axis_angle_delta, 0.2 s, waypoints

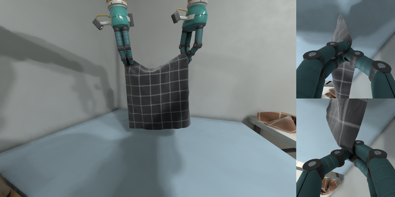R 576 -197 302, 27 -2 -96, 94 24 26, 0, tips 0 2 142, 12 1 147, -12 5 148. L 578 33 286, 23 -15 -96, 97 0 24, 0, tips 0 4 145, 12 -2 146, -12 -3 148. Base. Head -5 8. Camera 194 -8 198, 99 -9 -14, -9 -100 0

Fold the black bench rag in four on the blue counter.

right position: 0.1 -0.3 -0.8; rotation: 0.27 0.03 -0.96 8.3; gripper: 0.0; thumb: 0.0 2.0 -1.4; index: 0.0 -2.2 -1.4; middle: 0.0 -2.6 -1.6
left position: 0.1 0.5 0.4; rotation: 0.96 -0.19 0.22 4.6; thumb: 0.0 -2.7 -1.8; index: 0.0 2.2 -1.3; middle: 0.0 2.4 -1.4
base: 0.0 0.0 0.0
